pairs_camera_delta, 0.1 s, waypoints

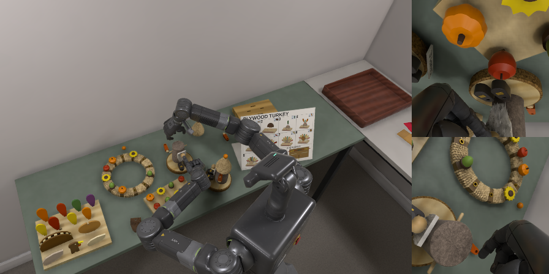R -139 -8 1620, 23 29 93, -89 45 8, 32, tips 15 14 124, 14 79 125, 7 44 74, -10 40 66, -21 39 60. L -97 106 1588, -52 -67 53, -36 -39 -85, 0, tips 14 -37 124, 18 -48 125, 6 -44 68, -10 -42 60, -21 -40 55. Base. Camera 1374, 7 -65 -75

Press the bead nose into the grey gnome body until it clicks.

R: position x=+0 y=+10 z=+15 rotation rx=+0.7 ry=-0.7 rz=-0.5 grip=-1 thumb thumb_x=+0 thumb_y=+0 thumb_z=+0 index index_x=+0 index_y=+0 index_z=+0 middle middle_x=+0 middle_y=-1 middle_z=-2 ring ring_x=+0 ring_y=+0 ring_z=+0 little little_x=+0 little_y=+0 little_z=+0 | L: position x=+0 y=+0 z=+0 rotation rx=+0.1 ry=-0.3 rz=-0.3 thumb thumb_x=+0 thumb_y=-5 thumb_z=-1 index index_x=+0 index_y=+0 index_z=-1 middle middle_x=+0 middle_y=+0 middle_z=+0 ring ring_x=+0 ring_y=+1 ring_z=+1 little little_x=+0 little_y=+0 little_z=+0 | base forward=+0 left=+0 turn_left=+0.0
